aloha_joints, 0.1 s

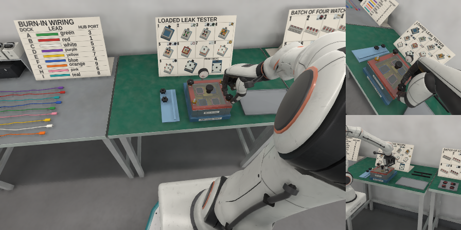R joints 35 -4 125 30 53 -97, 491 -150 120, -2 2 -100, 94 35 -1, 14, tips 21 41 176, 22 91 178, 9 62 105, -14 58 93, -30 55 84. Torso joints 416. Base. Head -6 54. Camera 13 148 673, 59 -6 -81, -10 -99 0
[0.609, -0.067, 2.187, 0.522, 0.931, -1.690, 0.10, 0.021, 0.041, 0.176, 0.022, 0.091, 0.178, 0.009, 0.062, 0.105, -0.014, 0.058, 0.093, -0.030, 0.055, 0.084, 0.416, 0.000, 0.000, 0.000, -0.104, 0.941]

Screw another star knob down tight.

[0.554, -0.162, 2.280, 0.516, 0.703, -1.319, 0.00, 0.024, 0.070, 0.167, 0.026, 0.065, 0.169, 0.009, 0.062, 0.100, -0.014, 0.058, 0.090, -0.029, 0.056, 0.081, 0.416, 0.000, 0.000, 0.000, -0.106, 0.941]
